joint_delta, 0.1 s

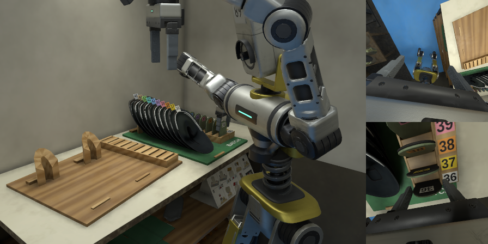R joints 142 68 67 102 83 63 -113, -136 -587 92, 5 -9 -99, -87 -50 0, 77. L joints 156 6 -130 55 157 -111 37, 395 84 532, 0 0 -100, 0 -100 0, 110. Torso joints 458. Base. Camera 618 788 628, -34 -89 -31, -93 36 1

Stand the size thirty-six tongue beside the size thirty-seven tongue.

R498496496502498505501506 B500500500
